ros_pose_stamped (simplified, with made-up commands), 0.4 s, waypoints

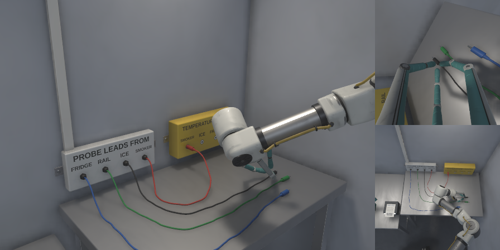R 601 -568 932, -2 -74 -67, 1 67 -74, 13, tips 0 -12 199, 11 7 199, -11 6 199. Base. Camera 170 302 1395, 63 -71 -32, -75 -66 0
pose: {position: {x: 0.6012, y: -0.5675, z: 0.9324}, orientation: {x: -0.011, y: -0.914, z: 0.407, w: 0.006}}
gripper: {position: 0.0126}
thumb: {thumb_x: 0.0000, thumb_y: -0.0123, thumb_z: 0.1995}
index: {index_x: 0.0111, index_y: 0.0066, index_z: 0.1993}
middle: {middle_x: -0.0114, middle_y: 0.0059, middle_z: 0.1993}
base: {forward: 0.0000, left: 0.0000, turn_left: 0.000}

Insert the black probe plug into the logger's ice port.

pose: {position: {x: 0.6020, y: -0.5844, z: 0.9136}, orientation: {x: -0.010, y: -0.913, z: 0.407, w: 0.005}}
gripper: {position: 0.0130}
thumb: {thumb_x: 0.0000, thumb_y: -0.0125, thumb_z: 0.1996}
index: {index_x: 0.0115, index_y: 0.0058, index_z: 0.1994}
middle: {middle_x: -0.0113, middle_y: 0.0059, middle_z: 0.1993}
base: {forward: 0.0000, left: 0.0002, turn_left: 0.000}
